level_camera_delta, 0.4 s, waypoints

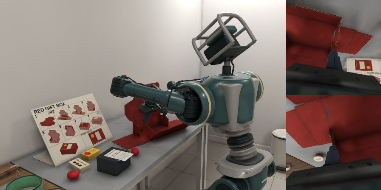R 134 523 1628, -21 94 25, -77 0 -64, 0. L -1 492 1409, -27 91 30, -76 -1 -65, 0. Base. Camera 1390, -1 23 97, 100 2 0

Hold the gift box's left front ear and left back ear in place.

R499511503500500499500 L499548505500500500540
